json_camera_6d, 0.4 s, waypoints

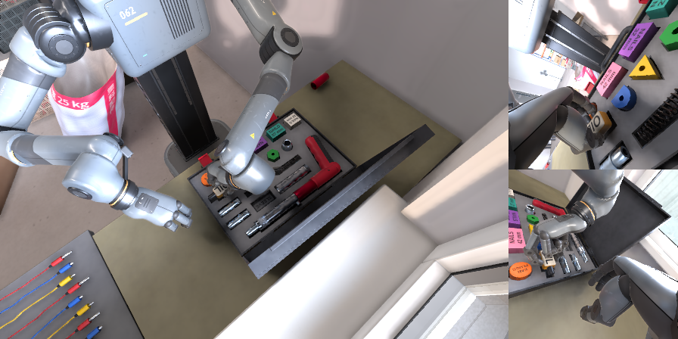R -199 116 675, 7 46 89, 95 25 -21, 40, tips 17 18 124, 26 75 125, 6 75 124, -13 40 66. L -94 52 784, -24 62 74, 59 70 -40, 27, tips 17 -25 124, 26 -69 125, 6 -69 124, -13 -42 57. Base. Camera 758, -7 -45 -89
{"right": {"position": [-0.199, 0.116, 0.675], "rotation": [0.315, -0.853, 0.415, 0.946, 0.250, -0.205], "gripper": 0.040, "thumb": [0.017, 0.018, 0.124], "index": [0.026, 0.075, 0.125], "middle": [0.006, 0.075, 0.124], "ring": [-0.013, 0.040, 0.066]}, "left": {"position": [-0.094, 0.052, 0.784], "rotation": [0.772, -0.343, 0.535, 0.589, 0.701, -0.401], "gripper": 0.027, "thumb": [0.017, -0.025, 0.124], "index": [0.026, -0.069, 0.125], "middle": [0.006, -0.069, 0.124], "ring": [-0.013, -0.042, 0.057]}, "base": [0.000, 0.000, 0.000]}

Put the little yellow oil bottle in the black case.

{"right": {"position": [-0.199, 0.115, 0.675], "rotation": [0.310, -0.854, 0.418, 0.948, 0.244, -0.204], "gripper": 0.040, "thumb": [0.017, 0.018, 0.124], "index": [0.026, 0.075, 0.125], "middle": [0.006, 0.075, 0.124], "ring": [-0.013, 0.040, 0.067]}, "left": {"position": [-0.093, 0.056, 0.791], "rotation": [0.772, -0.343, 0.536, 0.590, 0.701, -0.401], "gripper": 0.013, "thumb": [0.018, -0.040, 0.120], "index": [0.025, -0.062, 0.124], "middle": [0.006, -0.062, 0.122], "ring": [-0.013, -0.041, 0.057]}, "base": [0.000, 0.000, 0.000]}
